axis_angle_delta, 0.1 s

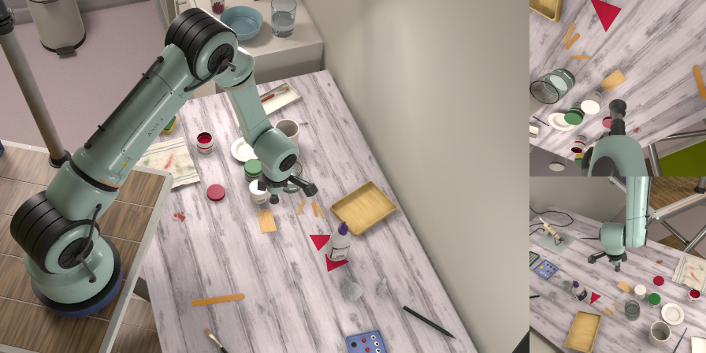R 589 306 140, 0 0 -100, 0 -100 0, 40. Camera 718 -503 1403, -11 57 -82, 98 21 2

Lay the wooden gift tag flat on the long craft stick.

position: -1.6 1.5 -4.5; rotation: 0.88 -0.46 0.14 0.2
